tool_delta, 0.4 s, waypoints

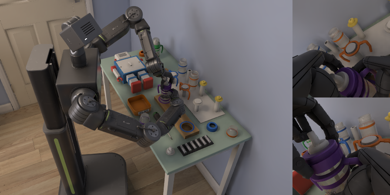R 120 1074 1224, -66 42 62, 69 0 73, 50, tips 13 7 105, 18 69 106, 4 70 106, -11 69 102, -23 65 92. L 120 1012 1225, 0 100 -1, -71 0 -71, 55, tips 13 -5 104, 20 -72 105, 5 -72 105, -8 -34 54, -18 -33 49. Base. Camera 1147, 0 67 74, 100 0 0

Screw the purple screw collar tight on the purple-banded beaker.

R500500499500500500485t500528496i499485498m500488498r500496500l500500500 L500500500500500584484t500485499i499507500m500505499r500500497l501500498 B500500500
